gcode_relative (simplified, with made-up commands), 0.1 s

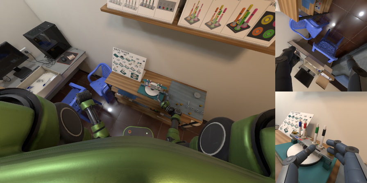R 503 -205 148, 97 22 1, 21 -93 31, 28, tips 0 -23 145, 12 22 146, -12 22 146. L 327 462 224, 42 39 -82, -90 5 -44, 126, tips 0 75 145, 12 -74 147, -12 -74 147. Base. Camera 94 6 990, 44 4 -90, 8 -100 0

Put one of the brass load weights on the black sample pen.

T1 G91 G1 X-3.2 Y-9.3 Z-4.4 A-5.3 B1.2 C7.4 S27.6
